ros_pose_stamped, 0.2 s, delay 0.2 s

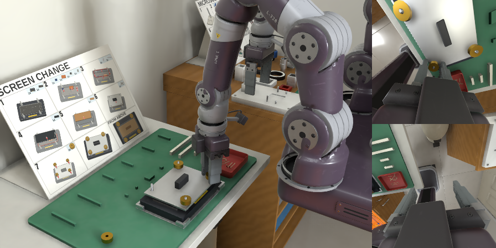R 345 -187 177, 0 0 -100, 0 -100 0, 94. L 310 145 61, -1 0 -100, 82 -58 -1, 31. Base. Camera -127 947 682, 47 -75 -47, -84 -54 1
right_pose: {position: {x: 0.3452, y: -0.1875, z: 0.1766}, orientation: {x: 1.000, y: 0.000, z: -0.001, w: 0.000}}
right_gripper: {position: 0.0940}
left_pose: {position: {x: 0.3096, y: 0.1454, z: 0.0606}, orientation: {x: -0.888, y: -0.459, z: 0.004, w: 0.003}}
left_gripper: {position: 0.0313}
base: {forward: 0.0000, left: 0.0000, turn_left: 0.000}

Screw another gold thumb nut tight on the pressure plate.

right_pose: {position: {x: 0.3454, y: -0.1875, z: 0.1765}, orientation: {x: 1.000, y: 0.000, z: -0.001, w: 0.001}}
left_pose: {position: {x: 0.3093, y: 0.1455, z: 0.0603}, orientation: {x: -0.585, y: -0.811, z: 0.002, w: 0.004}}
